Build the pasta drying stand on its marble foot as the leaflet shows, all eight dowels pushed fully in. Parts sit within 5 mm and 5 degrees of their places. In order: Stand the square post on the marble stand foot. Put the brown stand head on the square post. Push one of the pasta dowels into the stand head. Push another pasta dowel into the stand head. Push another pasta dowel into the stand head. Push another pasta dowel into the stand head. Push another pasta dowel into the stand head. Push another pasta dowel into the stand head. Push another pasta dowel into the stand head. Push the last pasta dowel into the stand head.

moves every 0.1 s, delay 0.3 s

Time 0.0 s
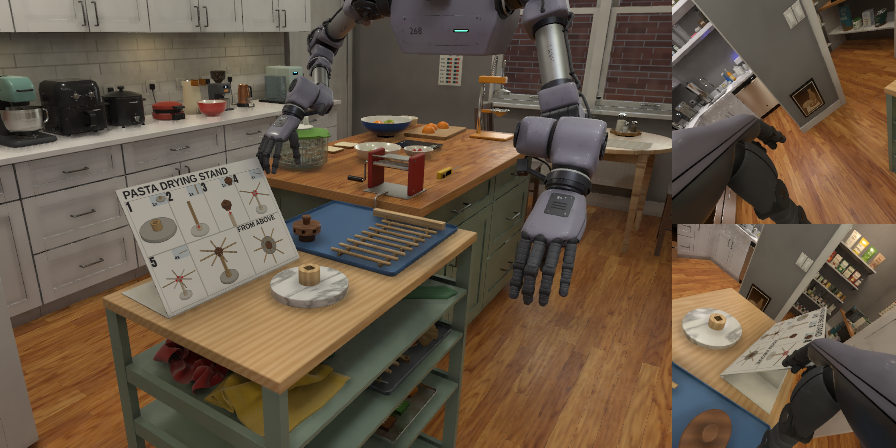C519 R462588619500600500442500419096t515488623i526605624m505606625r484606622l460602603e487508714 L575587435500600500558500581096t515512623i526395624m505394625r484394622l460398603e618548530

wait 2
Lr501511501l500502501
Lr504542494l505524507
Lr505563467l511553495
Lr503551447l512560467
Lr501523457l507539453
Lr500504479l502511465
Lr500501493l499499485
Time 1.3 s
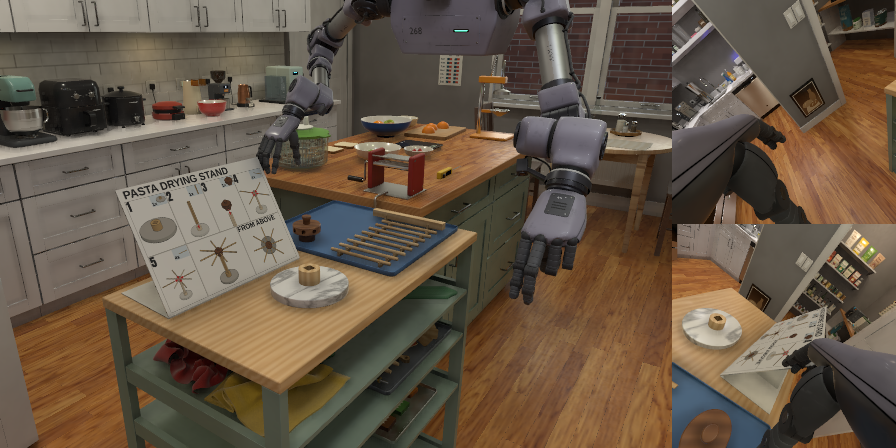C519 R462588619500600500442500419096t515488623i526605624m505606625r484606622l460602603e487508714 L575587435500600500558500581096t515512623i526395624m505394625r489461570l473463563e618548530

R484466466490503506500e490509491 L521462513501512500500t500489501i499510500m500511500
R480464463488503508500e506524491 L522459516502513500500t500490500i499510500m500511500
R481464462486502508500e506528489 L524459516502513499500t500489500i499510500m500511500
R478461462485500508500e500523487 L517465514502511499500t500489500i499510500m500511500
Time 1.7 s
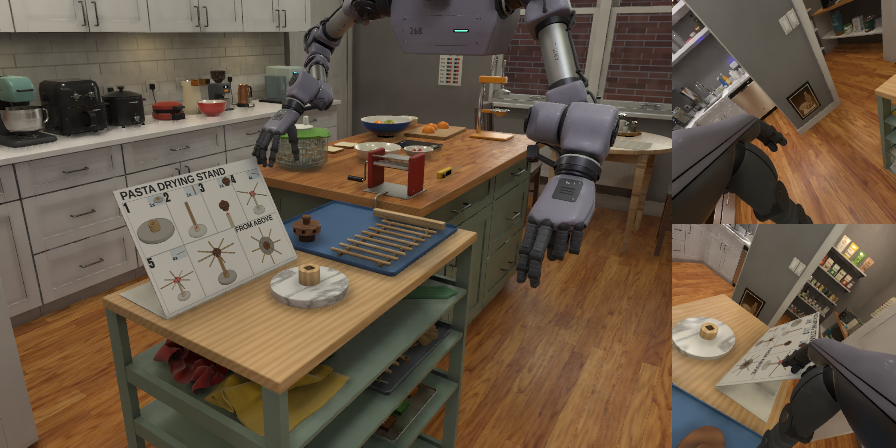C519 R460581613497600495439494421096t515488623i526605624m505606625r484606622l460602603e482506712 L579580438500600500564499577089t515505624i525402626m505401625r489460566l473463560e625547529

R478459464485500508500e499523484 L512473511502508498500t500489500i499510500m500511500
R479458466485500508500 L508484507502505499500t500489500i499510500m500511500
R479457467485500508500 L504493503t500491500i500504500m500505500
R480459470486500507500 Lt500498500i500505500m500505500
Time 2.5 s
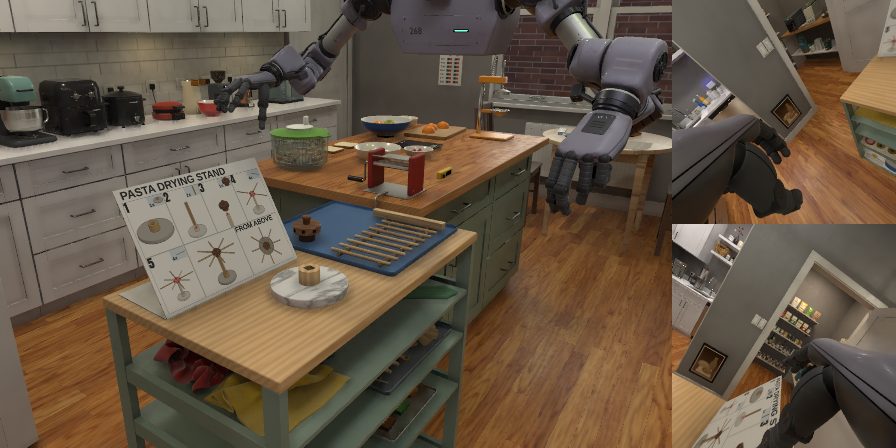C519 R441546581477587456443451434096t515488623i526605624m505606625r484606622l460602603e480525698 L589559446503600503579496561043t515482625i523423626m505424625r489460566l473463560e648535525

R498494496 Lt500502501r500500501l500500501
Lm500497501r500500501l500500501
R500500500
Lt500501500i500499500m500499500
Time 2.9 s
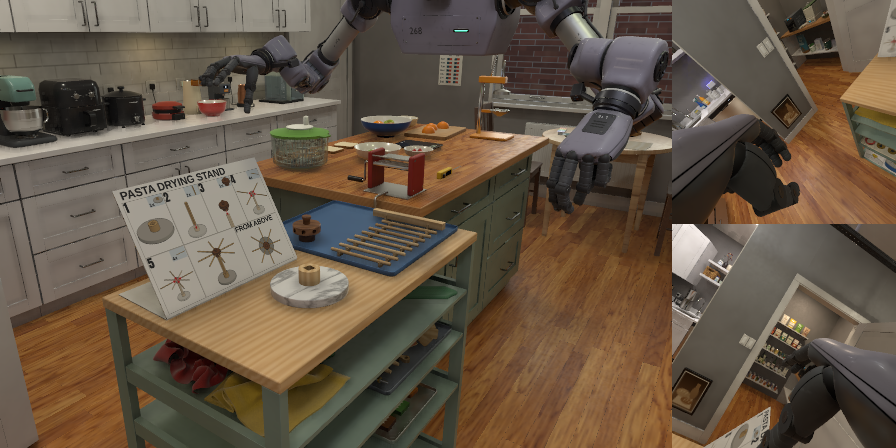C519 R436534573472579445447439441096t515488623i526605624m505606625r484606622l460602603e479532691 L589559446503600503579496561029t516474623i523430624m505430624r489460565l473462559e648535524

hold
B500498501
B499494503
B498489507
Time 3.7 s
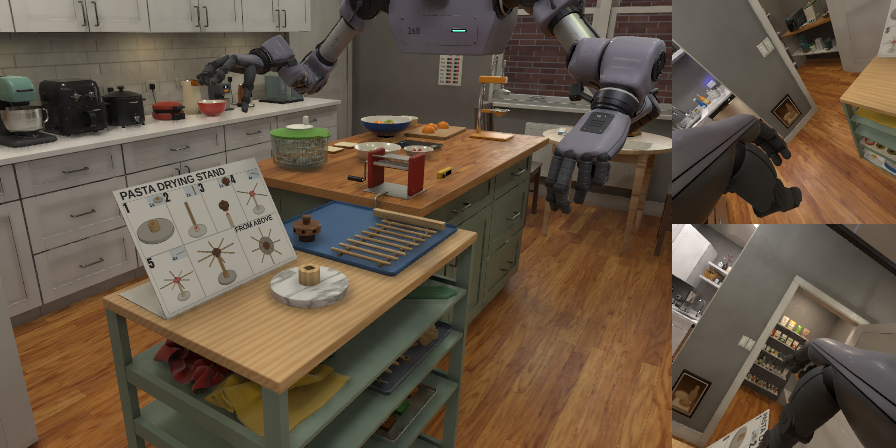C519 R434533573472578444448439441096t515488623i526605624m505606625r484606622l460602603e477532692 L589559448503600503578496562038t515480624i523427625m505427625r489460566l473462560e647535527

B495460524
B495455527
B494451529
B493449531
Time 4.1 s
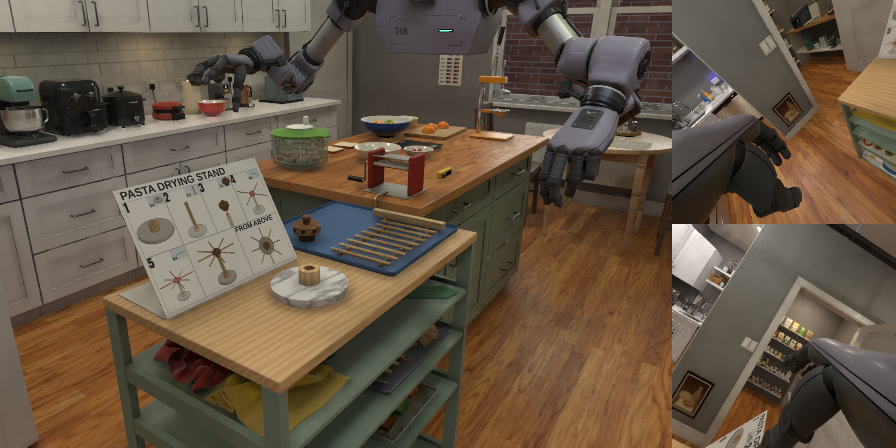C519 R428533574475578443451439438096t515488623i526605624m505606625r484606622l460602603e465532695 L589559457503600503575496566038t515480624i523427625m505427625r489460566l473462560e643535539

B493444534
B493441535
B492436538
B492433540
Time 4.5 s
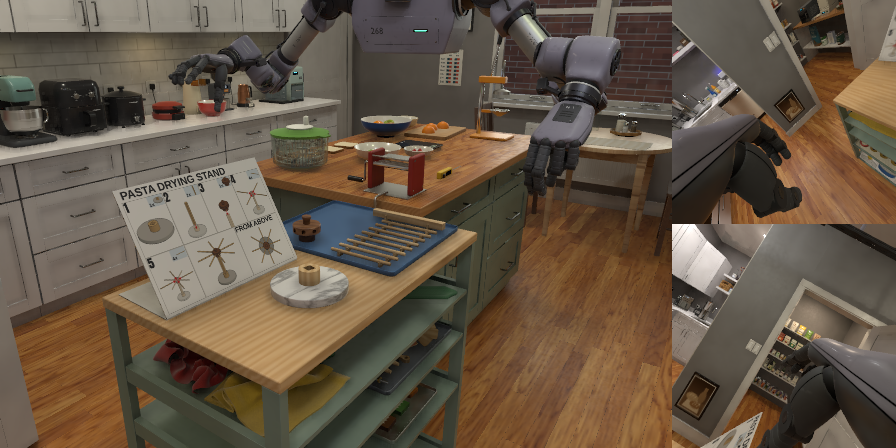C519 R417534575480578441456439434096t515488623i526605624m505606625r484606622l460602603e443532699 L588559473503600503569496572038t515480624i523427625m505427625r489460566l473462560e634535559

B492432541
B492431541
B492429542
B492427544
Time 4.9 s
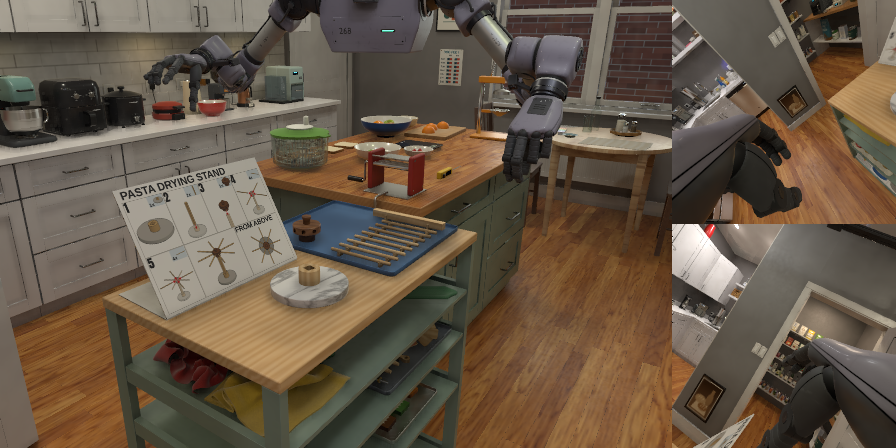C519 R402534576487578439464439429096t515488623i526605624m505606625r484606622l460602603e413532702 L583559494502600504560496580038t515480624i523427625m505427625r489460566l473462560e619535585

B492427544
B492426544
B491426544
B492428543
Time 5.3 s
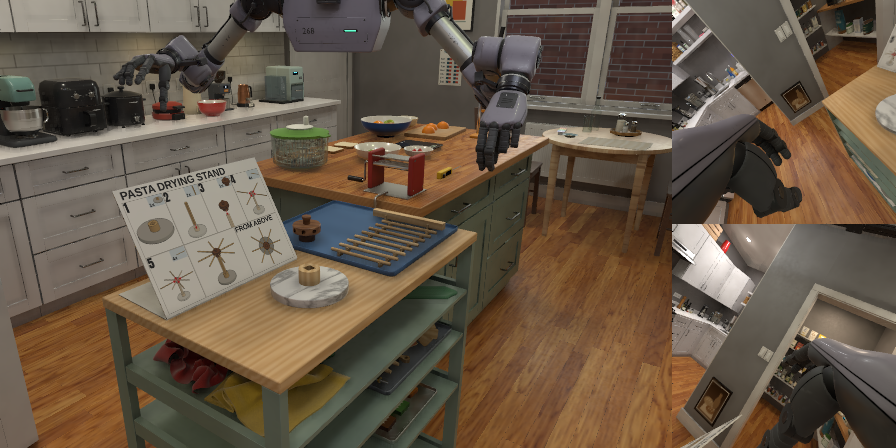C519 R385533574495578438474439425096t515488623i526605624m505606625r484606622l460602603e381532700 L575560516501600504550496587038t515480624i523427625m505427625r489460566l473462560e600535611

B492428544
B492430542
B492434540
B492435539
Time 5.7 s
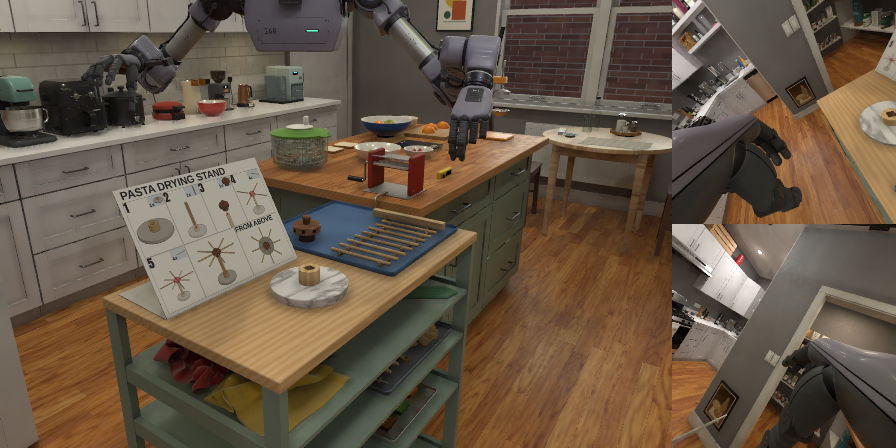C519 R368534570503578438484439422096t515488623i526605624m505606625r484606622l460602603e347532695 L564559538501600504538496592038t515480624i523427625m505427625r489460566l473462560e576535635

B493439537
B493443534
B493447532
B494451529
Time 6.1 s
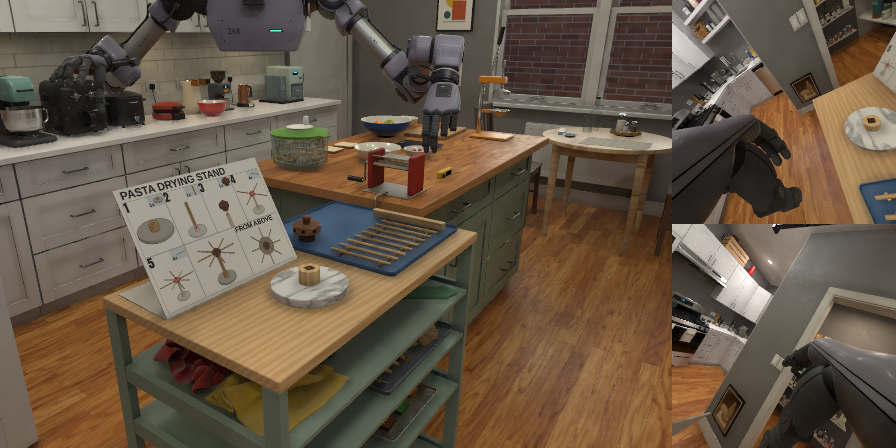C519 R353533565511578439493439421096t515488623i526605624m505606625r484606622l460602603e317532686 L552559557500600504526496596038t515480624i523427625m505427625r489460566l473462560e551535655

B494455526
B495460524
B495464522
B496470518
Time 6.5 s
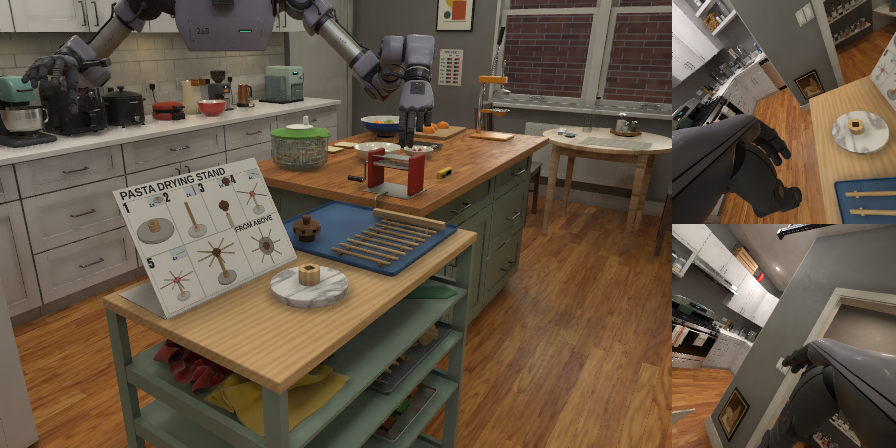C519 R341533559517578440501439421096t515488623i526605624m505606625r484606622l460602603e293532676 L540560571500600504516496599038t515480624i523427625m505427625r489460566l473462560e530535668

B496475515
B497481512
B498487508
B499493504
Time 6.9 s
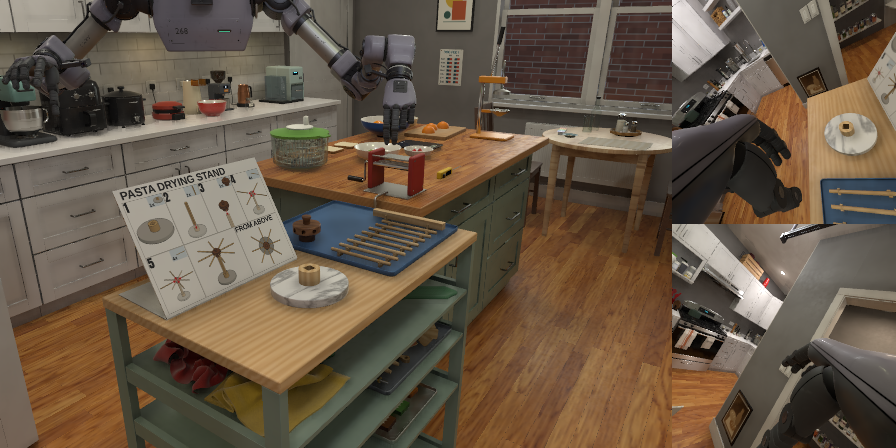C519 R334533554521578441506439421096t515488623i526605624m505606625r484606622l460602603e278532668 L531560579500600504510496599038t515480624i523427625m505427625r489460566l473462560e515535676

hold
hold
L506510510500504500500
L512523520500509500500
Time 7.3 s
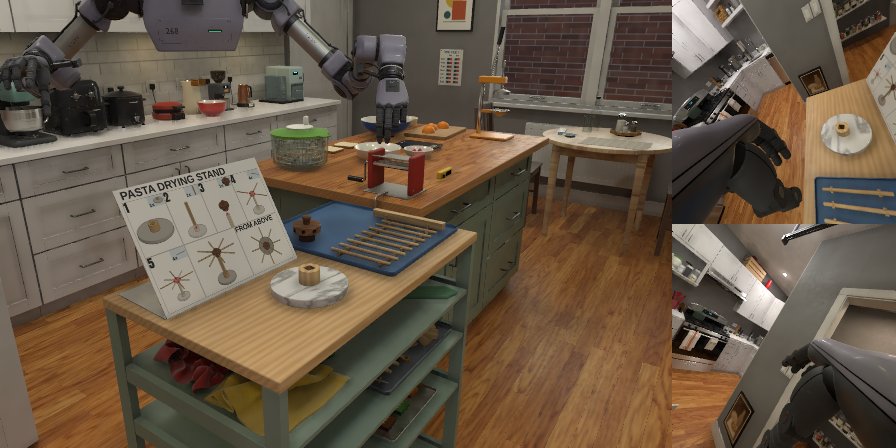C519 R331533552523578442509439421096t515488623i526605624m505606625r484606622l460602603e272532664 L528560583500600504507496600038t515480624i523427625m505427625r489460566l473462560e509535678

L517532530500513500500
L520538536500515500500
L521540541499515500500
L521540543498514499500
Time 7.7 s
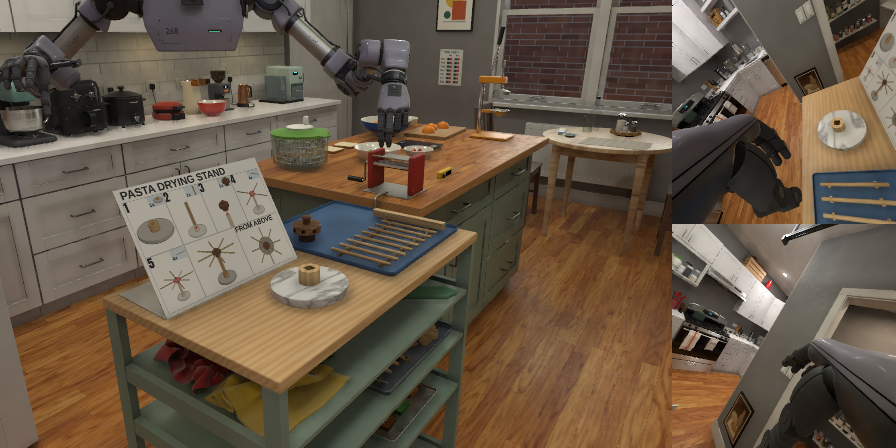C519 R331533552523578442509439421096t515488623i526605624m505606625r484606622l460602603e272532664 L530564587500600505514496599038t515480624i523427625m505427625r489460566l473462560e512533684

L520539545497512499500
L519539545496511498500
L518537546495510497500
L517537548495509496500
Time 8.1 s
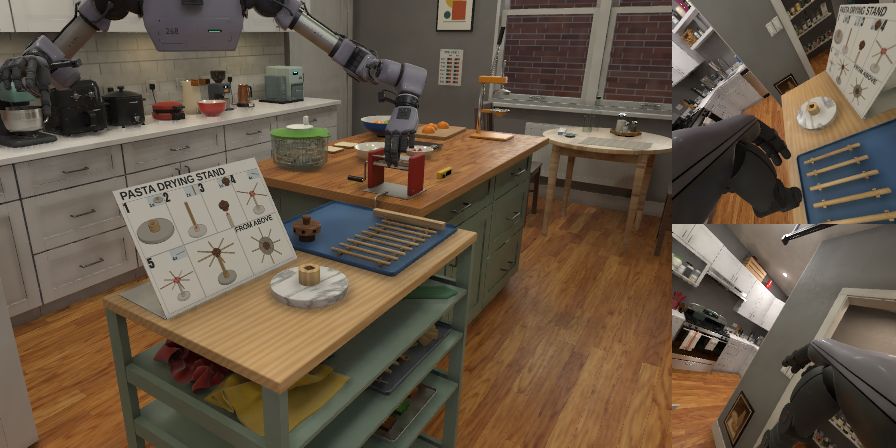C519 R331533552523578442509439421096t515488623i526605624m505606625r484606622l460602603e272532664 L539581603502600503535496594038t515480624i523427625m505427625r489460566l473462560e518523699

L516535548495508494500
L514536549494507493500
L512535549494505491500
L511536549494504490500
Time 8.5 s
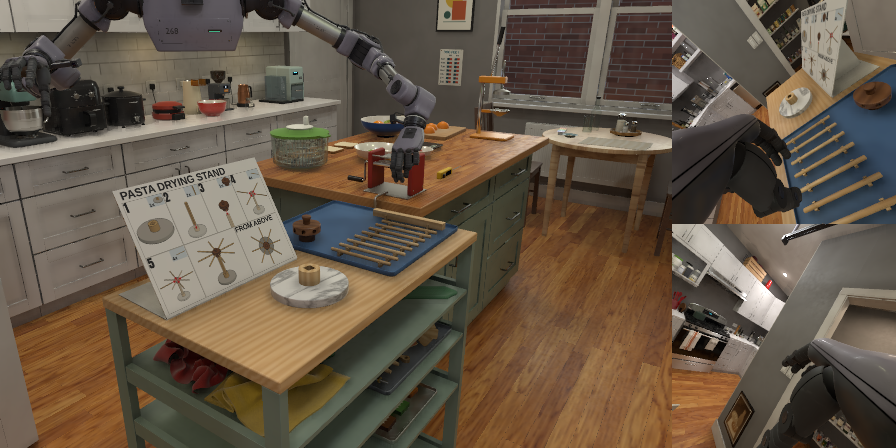C519 R331533552523578442509439421096t515488623i526605624m505606625r484606622l460602603e272532664 L547597623506600495549501587038t515480624i523427625m505427625r489460566l473462560e521514708

L509537543495503489500
L507536533495502490500
L505529520497501494500
L503521509499500497500
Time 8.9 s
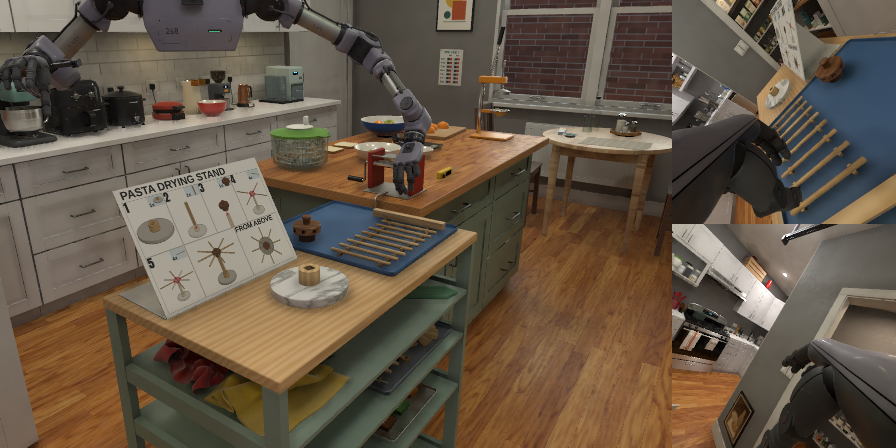C519 R331533552523578442509439421096t515488623i526605624m505606625r484606622l460602603e272532664 L553613644518597486556502583038t515480624i523427625m505427625r489460566l473462560e520512715

L502513502
L500506500
hold
L500501500
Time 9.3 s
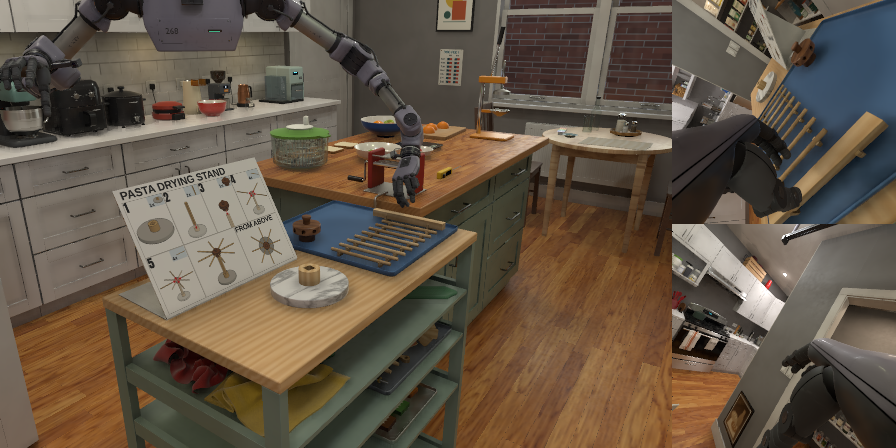C519 R331533552523578442508439421096t515488623i526605624m505606625r484606622l460602603e272532664 L555626654527594480557501582038t515480624i523427625m505427625r489460566l473462560e514521716

hold
L500500500
hold
hold
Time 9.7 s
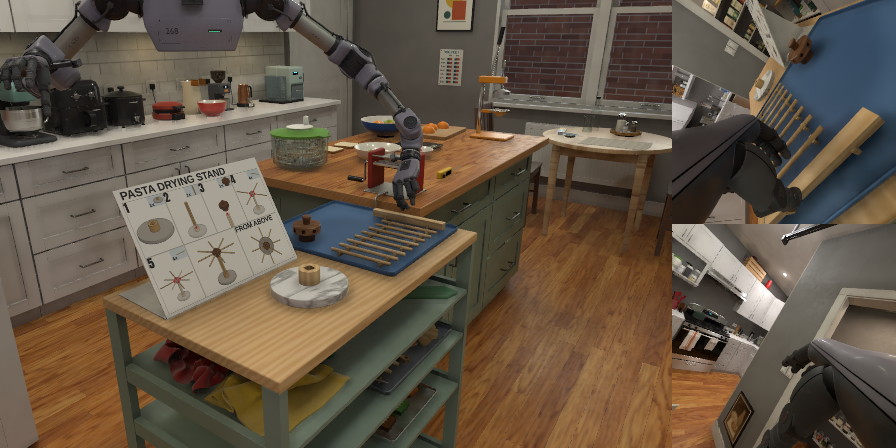C519 R331533552523578442508439421096t515488623i526605624m505606625r484606622l460602603e272532664 L555627654528594481557500582038t515480624i523427625m505427625r489460566l473462560e513523715

L500512501
L501523502500500499500
L499525501
L500520500
L500512500
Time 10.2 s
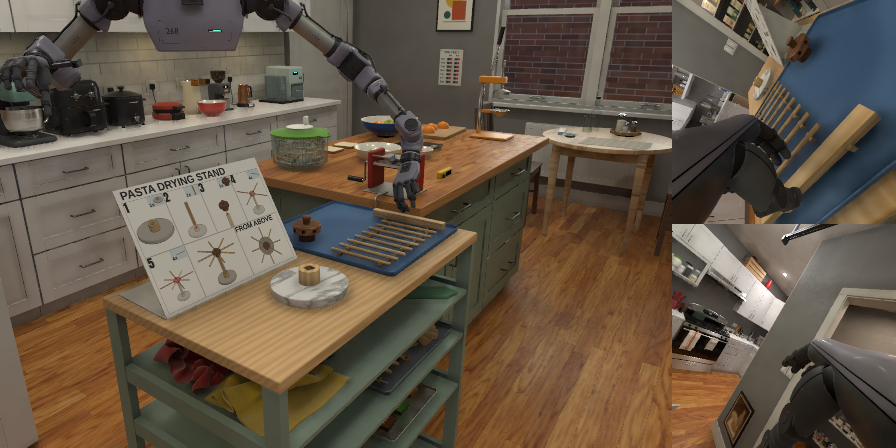C519 R331534552523578442508439421096t515488623i526605624m505606625r484606622l460602603e272532664 L556631655528594481557500582038t515480624i523427625m505427625r489460566l473462560e512525714

L500506500
hold
L500501500
hold
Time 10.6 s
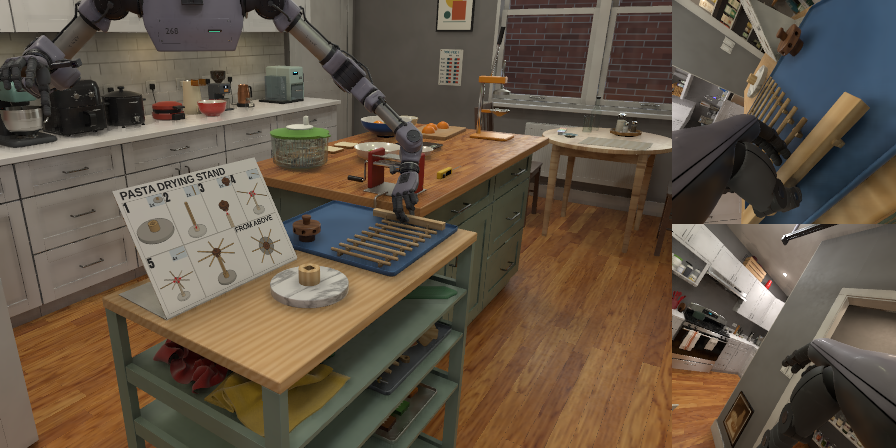C519 R331533552522578442508439421096t515488623i526605624m505606625r484606622l460602603e273532664 L555638654528594480557500582038t515480624i523427625m505427625r489460566l473462560e509533707

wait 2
Lt500496500i500504500m500503500
Lt500494500i499505500m500505500
Li499505500m500505500
Lt500495500i499506500m500505500
Lt500496500i499506500m500505500
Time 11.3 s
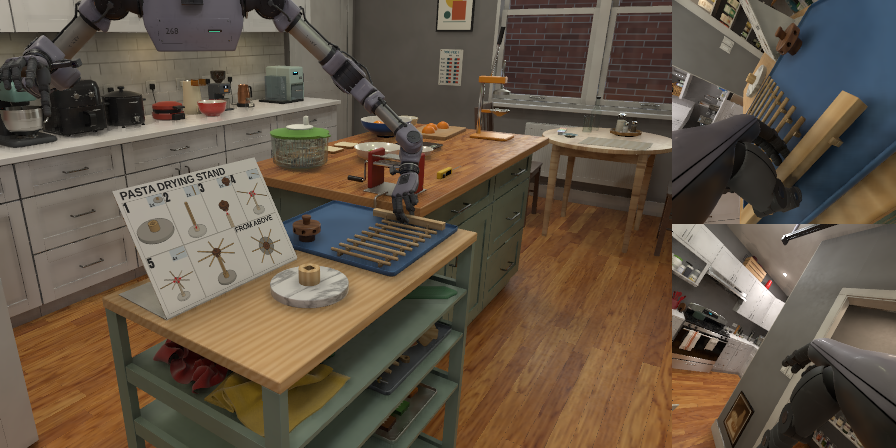C519 R331533552523578442508439421096t515488623i526605624m505606625r484606622l460602603e272532664 L555639655528594481557500582037t515479624i523427625m505427625r489460566l473462560e508534706

Lt500496500i499506500m500505500
Lt500496500i499506500m500505500
Lt500498500i500501500m500505500
Lt500495499i500504499m500502499
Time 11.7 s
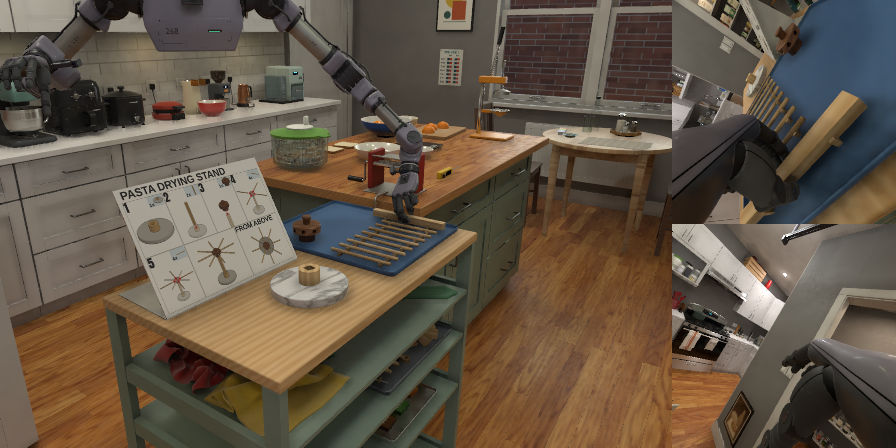C519 R331533552523578442509439421096t515488623i526605624m505606625r484606622l460602603e272532664 L555639655528594481557500582023t515472624i522435626m505434625r489460566l473462560e508534706

Lt501487496i499507497m500505497r500500497l500500498
Lt502479493i499511496m500508496
Lt502479493i499512496m500510496r500500497l500500497
L501493500t502479493i499513496r500500497
L501482500m500510496r500500497l500500498
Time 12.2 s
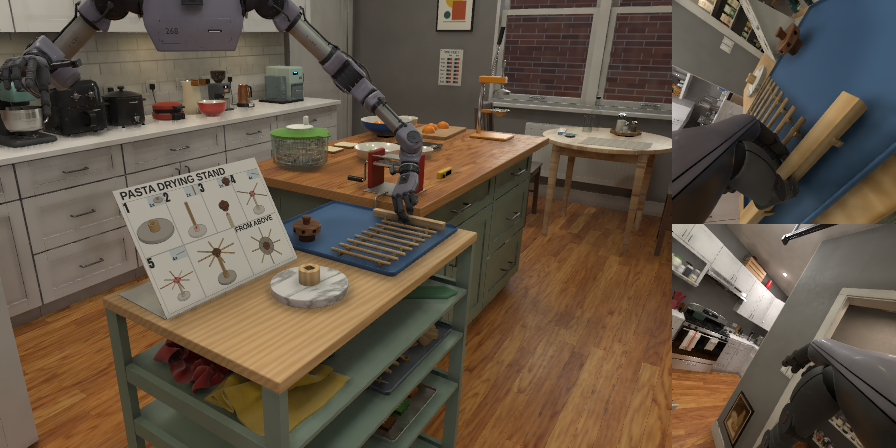C519 R331533552523578442509439421096t515488623i526605624m505606625r484606622l460602603e272532664 L555639654528594481557500582018t515470625i522437626m505437625r489460565l473462559e508534706

L498472498500499502500r500500497l500500498
L492466491500498505500r500500497l500500498
L485465478500496510500
L481468464499493516500r500499498l500499498
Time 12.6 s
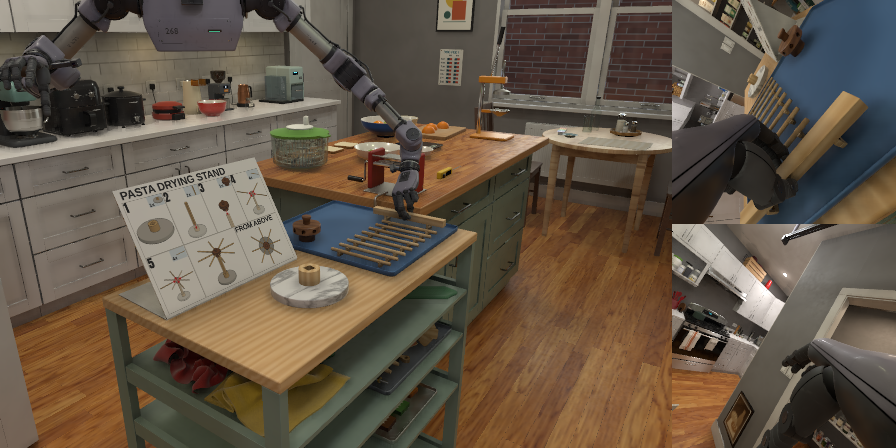C519 R331533552523578442509439421096t515488623i526605624m505606625r484606622l460602603e272532664 L556635654529594481557500582017t515469624i522438626m505437625r489460561l473462556e510531710

L478471455499491520500
L476473452500489521500
L474475452500489520500r500499498l500499498
L473477453499489518500
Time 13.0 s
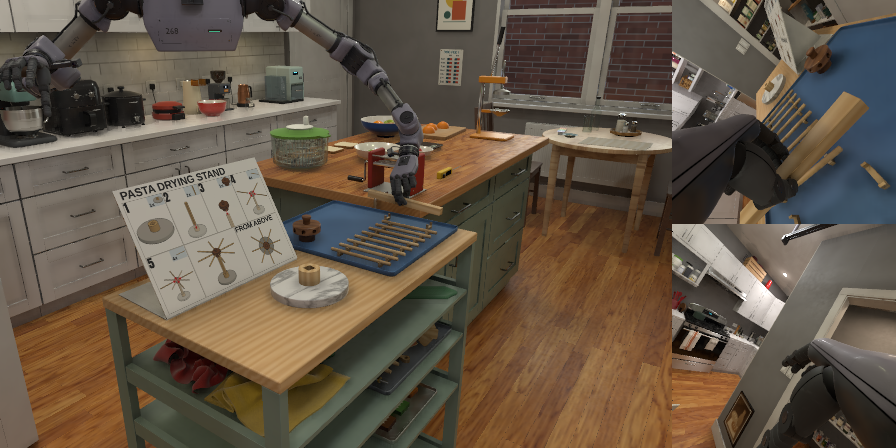C519 R331534553523578442509439421096t515488623i526605624m505606625r484606622l460602603e272532664 L550621646516597482551507586017t515469624i522438626m505438625r489460558l473462554e516520716

L473478454499488518500
L472477452499488518500r500499499l500499499
L473477453499488518500
L473476453499488519500
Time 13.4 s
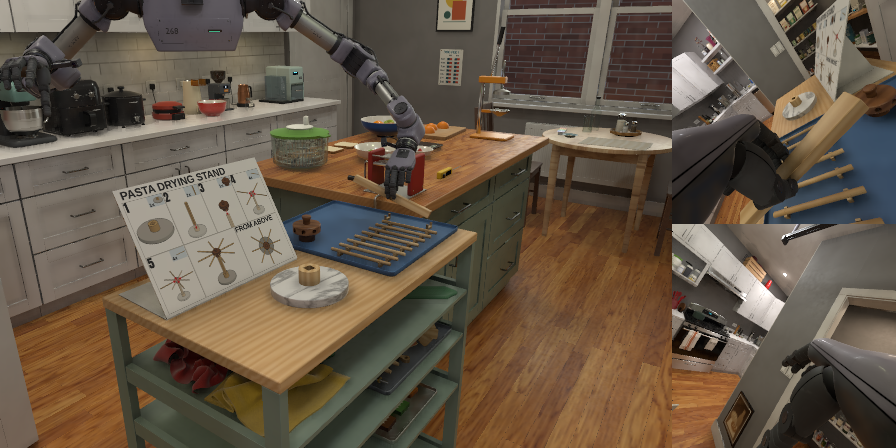C519 R331533552522578442508439421096t515488623i526605624m505606625r484606622l460602603e273532664 L538610625491598482533520592017t515469624i522438626m505438625r488458556l472461552e516522711

L473477455499488518500
L472476454498488518500
L472477456498488518500
L472477456499488518500
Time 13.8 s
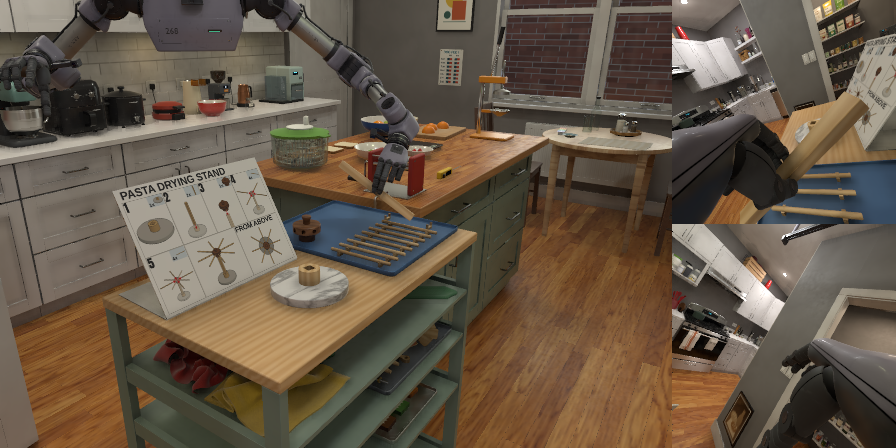C519 R331533552522578442508439421096t515488623i526605624m505606625r484606622l460602603e273532664 L525600605468592478509526596017t515469624i522438626m505438625r488457555l472460551e512530705

L472477456499488519500
L472477456498488519500
L472477456498488519500
L470477455498487520500
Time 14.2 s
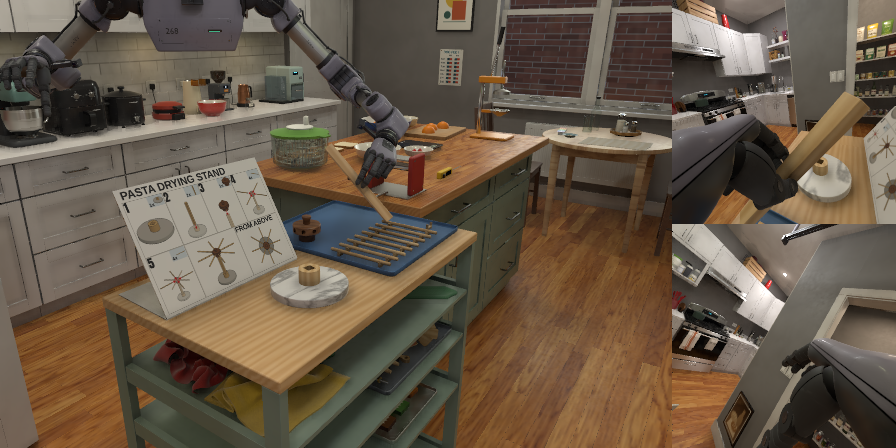C519 R331533552522578442508439421096t515488623i526605624m505606625r484606622l460602603e273532664 L512589584449580469484527595017t515469624i522438626m505438625r488457555l472460551e505539696

L470478456499487521500
L469479456499487522500t504479493
L470484457500486522500
L473493462501487520500
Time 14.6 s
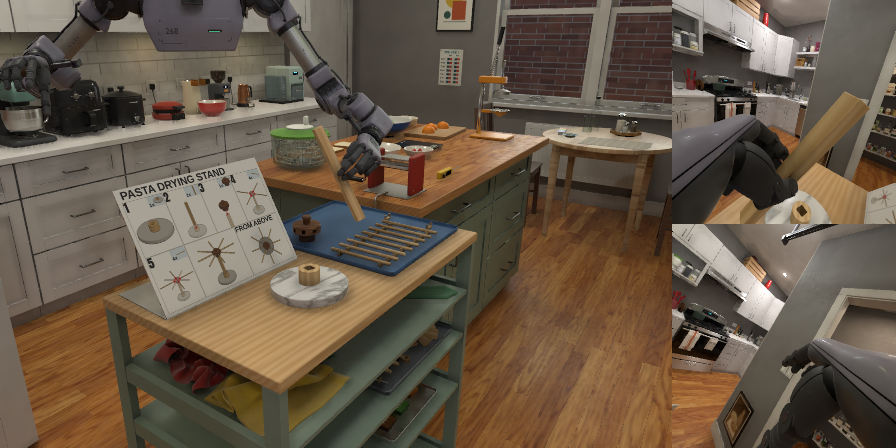C519 R331533552522578442508439421096t515488623i526605624m505606625r484606622l460602603e273532664 L500579565435562456460521589017t515469624i522438626m505437625r488457555l472460551e493549684

L478502471501490515500
L488511484500494508500
L496514495
L499510499
